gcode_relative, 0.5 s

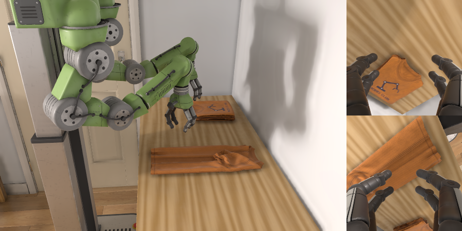R 373 6 958, 0 0 -100, -82 57 0, 44, tips 18 -30 147, 18 30 146, -18 30 146, -18 -30 147. L 446 356 945, 0 1 -100, -71 71 1, 100, tips 18 58 146, 18 -58 147, -18 -59 147, -18 59 147. Base. Camera 263 -1036 1554, 7 88 -46, 100 -8 0

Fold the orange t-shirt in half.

T1 G91 G1 X-12.2 Y-15.5 Z-14.4 A0.1 B0.0 C3.1 S44.6
T2 G91 G1 X-21.1 Y-34.5 Z-9.1 A0.3 B-0.2 C-14.7 S67.4
T2 M100 (thumb) 0.1 -10.4 0.0
T2 M100 (index) 0.0 17.9 -0.1
T2 M100 (middle) 0.0 16.5 -0.1
T2 M100 (ring) 0.0 -17.0 -0.2
